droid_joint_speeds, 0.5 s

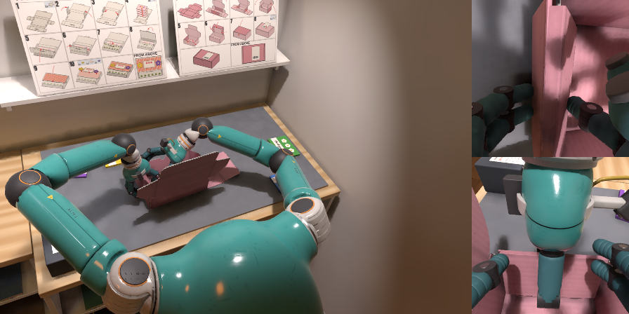R joints 89 45 -44 94 -77 63 -134, 526 66 117, -6 80 -59, 98 15 10, 83, tips 0 -51 145, 12 50 147, -12 49 147. L joints 121 61 -93 101 -74 63 -23, 525 81 45, 2 -25 -97, 8 -96 25, 31, tips 0 24 144, 12 -24 146, -12 -24 146. Torso joints 372. Base. Camera -293 276 1024, 60 -40 -69, -44 -89 13

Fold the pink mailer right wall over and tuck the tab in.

[0.00, 0.00, 0.00, 0.00, 0.00, 0.00, 0.00, 0.34, 0.000, 0.000, 0.000, 0.000, 0.000, 0.000, 0.000, 0.000, 0.000, -0.01, 0.03, -0.01, 0.02, -0.02, 0.01, -0.01, 0.92, 0.000, -0.013, -0.003, 0.000, 0.009, -0.002, 0.000, 0.008, -0.002, 0.000, 0.000, 0.000, 0.000]
